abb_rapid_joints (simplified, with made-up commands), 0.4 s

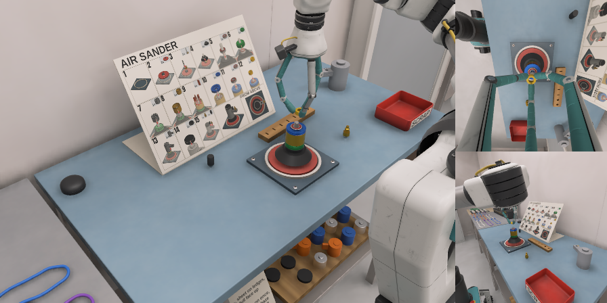R joints 107 52 -81 111 -77 104 -90, 442 -174 167, -1 0 -100, 87 -49 0, 17, tips 0 -14 200, 12 7 200, -14 9 199. Torso joints 282. Base. Camera -90 494 705, 60 -51 -62, -65 -76 -1
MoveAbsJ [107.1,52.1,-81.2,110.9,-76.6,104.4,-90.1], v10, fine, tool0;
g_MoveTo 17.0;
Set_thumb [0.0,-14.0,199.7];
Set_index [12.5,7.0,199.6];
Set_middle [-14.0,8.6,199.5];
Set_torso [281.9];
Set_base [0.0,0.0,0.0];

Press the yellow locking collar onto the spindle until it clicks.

MoveAbsJ [106.0,52.2,-81.6,111.2,-78.0,103.1,-89.7], v30, fine, tool0;
g_MoveTo 2.0;
Set_thumb [0.0,-7.5,198.0];
Set_index [2.5,1.5,195.7];
Set_middle [-5.0,3.0,196.0];
Set_base [0.1,0.0,0.0];
